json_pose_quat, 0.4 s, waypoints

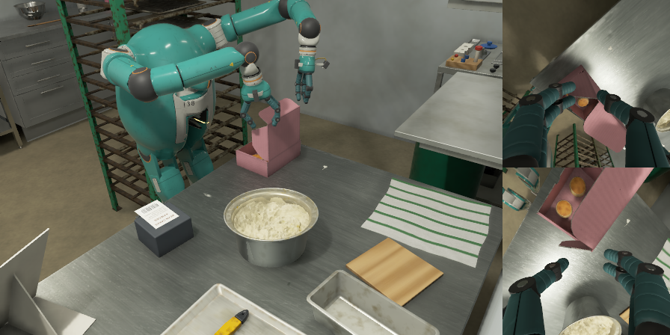R 521 -56 219, 7 21 -98, 76 63 18, 51, tips 0 -35 145, 12 34 146, -12 33 147. L 515 182 221, 8 -21 -98, 77 -61 19, 31, tips 0 25 146, 12 -24 147, -12 -24 147. Base. Camera 1285 -976 790, -57 63 -53, 76 65 -4
{"right": {"position": [0.521, -0.056, 0.219], "rotation": [0.013, -0.419, -0.902, -0.108], "gripper": 0.051, "thumb": [0.000, -0.035, 0.145], "index": [0.012, 0.034, 0.146], "middle": [-0.012, 0.033, 0.147]}, "left": {"position": [0.515, 0.182, 0.221], "rotation": [0.111, 0.897, 0.427, -0.010], "gripper": 0.031, "thumb": [0.000, 0.025, 0.146], "index": [0.012, -0.024, 0.147], "middle": [-0.012, -0.024, 0.147]}, "base": [0.000, 0.000, 0.000]}

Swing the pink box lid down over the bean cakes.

{"right": {"position": [0.522, -0.049, 0.175], "rotation": [0.011, -0.420, -0.901, -0.109], "thumb": [0.000, -0.034, 0.145], "middle": [-0.012, 0.034, 0.147]}, "left": {"position": [0.515, 0.175, 0.178], "rotation": [0.112, 0.897, 0.427, -0.009], "thumb": [0.000, 0.024, 0.146], "index": [0.012, -0.023, 0.147], "middle": [-0.012, -0.023, 0.147]}}
